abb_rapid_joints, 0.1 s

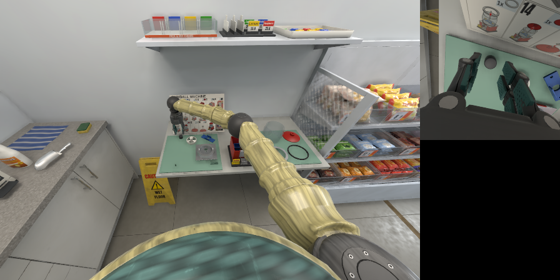R joints 80 10 92 50 82 84 52, 967 10 79, 0 0 -100, -19 -98 0, 44. Torso joints 769. Base. Head -14 44. Camera 130 -20 761, 70 -17 -70, -24 -97 0
MoveAbsJ [80.1,9.7,91.5,50.2,82.3,83.7,51.5], vmax, fine, tool0;
g_MoveTo 43.6;
Set_torso [768.9];
Set_base [0.0,0.0,0.0];
Set_head [-13.9,44.0];

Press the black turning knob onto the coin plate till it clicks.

MoveAbsJ [80.1,9.6,91.5,50.1,82.1,83.6,51.6], vmax, fine, tool0;
